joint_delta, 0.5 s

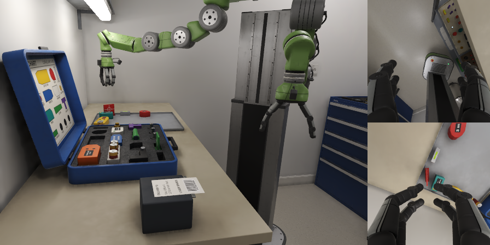R joints 80 60 11 29 136 125 -16, 192 -811 1052, 0 1 -100, 31 95 1, 20, tips 18 -18 147, 18 18 147, -18 18 146, -18 -18 147. L joints 7 -44 76 85 72 -162 166, 369 228 1006, 0 0 -100, 19 -98 0, 126, tips 18 74 147, 18 -74 147, -18 -74 147, -18 74 147. Torso joints 806. Base. Camera 1199 364 1225, -82 -52 -26, -54 84 3

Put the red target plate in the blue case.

R504524475492513470520501t500500500i500500500m500500500r500500500 L499500500501499500501500 B500500500
